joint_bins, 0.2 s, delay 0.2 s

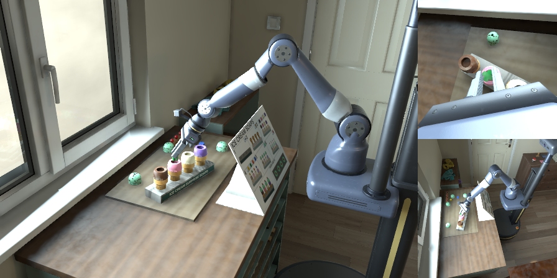R joints -15 52 76 24 19 -33, 672 192 165, 51 27 -82, 46 -89 0, 22. Torso joints 575. Base. Camera 34 1418 900, 34 -83 -44, -92 -39 2

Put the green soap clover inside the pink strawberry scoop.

128 132 127 133 125 123 44 128 128 128 128
